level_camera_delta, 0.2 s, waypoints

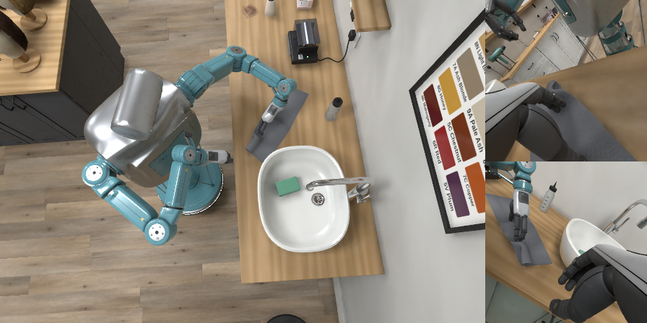R -137 1214 388, 2 99 13, 100 -2 -1, 25, tips 15 26 124, 21 66 125, 4 67 125. L 68 1363 615, -3 100 -5, 60 6 80, 96, tips 15 11 123, 21 -106 124, 4 -106 125. Camera 2260, -4 95 30, 100 4 0

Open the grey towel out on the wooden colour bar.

R500500500500500500501t500500500i500500500m500500500 L497502498500500500500t501497501i500500500m500500500
